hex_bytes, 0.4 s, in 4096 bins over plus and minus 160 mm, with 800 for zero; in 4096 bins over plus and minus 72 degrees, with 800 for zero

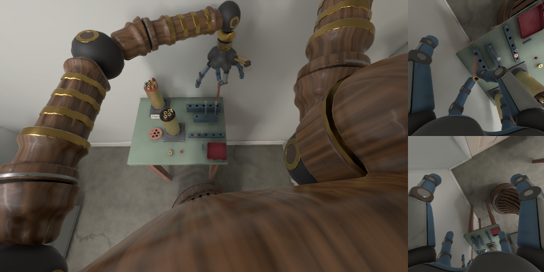R 665 401 282, 0 100 0, -93 0 -37, 195, tips 0 -110 179, 109 0 179, 0 109 179, -109 0 179. L 79 576 575, 0 100 0, 25 0 -97, 10, tips 0 14 178, 115 0 177, 0 -15 178, -116 0 177. Base. Camera 828, 0 91 42, 100 0 0

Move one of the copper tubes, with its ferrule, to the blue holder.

8008008008008008000008008008008008008008008008008008008007EA80C8947EC802800FFF800800800800800800800800800800800800800800800
